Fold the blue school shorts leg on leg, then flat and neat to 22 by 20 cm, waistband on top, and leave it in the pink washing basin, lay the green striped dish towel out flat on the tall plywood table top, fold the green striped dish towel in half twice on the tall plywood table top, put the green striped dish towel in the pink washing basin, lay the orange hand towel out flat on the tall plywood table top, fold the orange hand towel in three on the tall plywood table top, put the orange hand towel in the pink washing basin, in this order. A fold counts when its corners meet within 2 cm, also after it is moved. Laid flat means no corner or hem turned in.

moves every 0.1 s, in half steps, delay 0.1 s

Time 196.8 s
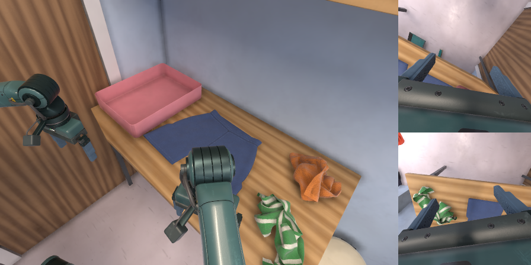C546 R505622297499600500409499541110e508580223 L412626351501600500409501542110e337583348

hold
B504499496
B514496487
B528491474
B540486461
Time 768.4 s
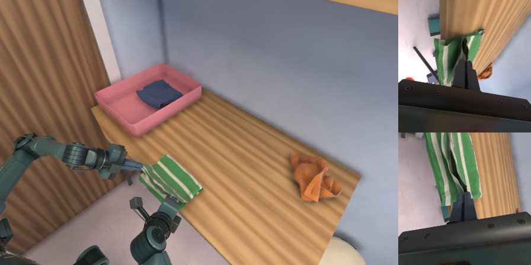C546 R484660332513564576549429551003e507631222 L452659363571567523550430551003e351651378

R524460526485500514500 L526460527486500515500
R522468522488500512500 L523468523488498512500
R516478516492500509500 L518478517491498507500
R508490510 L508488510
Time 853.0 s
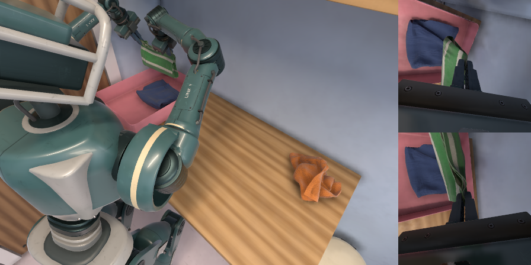C546 R471611478506583555552451569005e506568384 L435610504537586535552450569004e368592434

R503512502 L502510501502496504500
R504510505 L501510503502496504500
R502510504499500497500 L502510501502496504500
R502510504 L501512503502496504500
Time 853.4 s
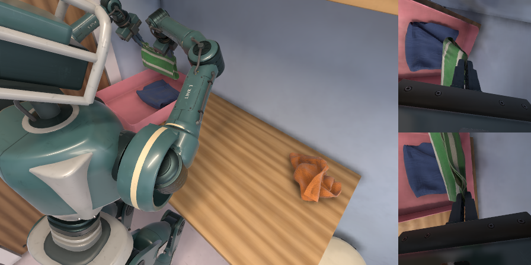C546 R472614479506584554552451570005e506569384 L435612505533586538551450569004e368593434

R503512502 L501510503502496504500
R505512503500498500500 L502510504502496504500
R504510505 L502510504502496504500
R504510505 L501512503502496504500
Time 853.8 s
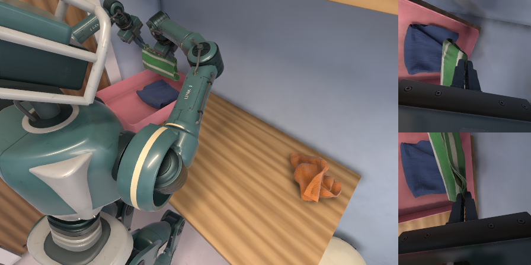C546 R473616480507584554550450571005e506571385 L436614505530587540551450570004e369593434

R502510504498500499500 L501512503502496504500
R504510505 L501510503502496504500
R502510504 L501510503502496504500
R502510504501498498500 L501510503501496503500
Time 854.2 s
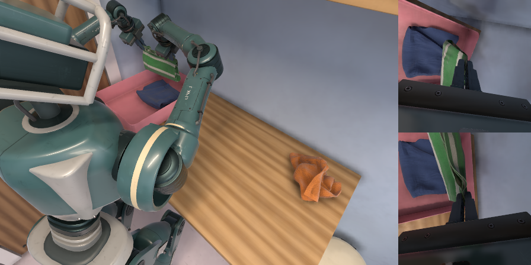C546 R473618481507584554550451571005e506572386 L436617506527586542550450570004e369594434

R504510505 L502510504501496503500
R506510506498500499500 L502508504
R504510505498500499500 L502510504503496502500
R502510504 L501510505502496504500
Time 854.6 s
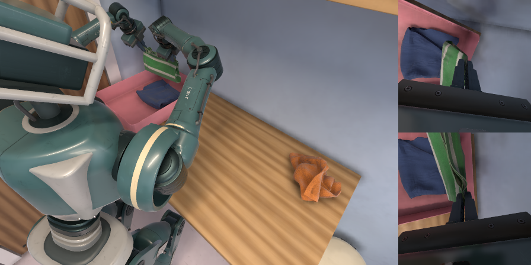C546 R474621482507584554550450571005e505574386 L437619507525587544550450571004e370595434

R502510504 L501510505
R504508505 L502508504
R504508505 L501510505
R504510505 L501510505
